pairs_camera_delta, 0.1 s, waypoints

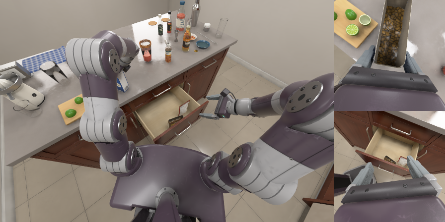R 204 -24 594, -58 -5 81, 41 -88 24, 94. L -297 -231 665, -62 19 77, 37 -79 49, 77. Camera 1518, 0 -52 -86

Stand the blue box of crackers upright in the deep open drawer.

R: position x=+0 y=+0 z=+0 rotation rx=+0.1 ry=+0.0 rz=+0.0 | L: position x=-6 y=+1 z=+7 rotation rx=+0.1 ry=+0.9 rz=+0.9 grip=-1
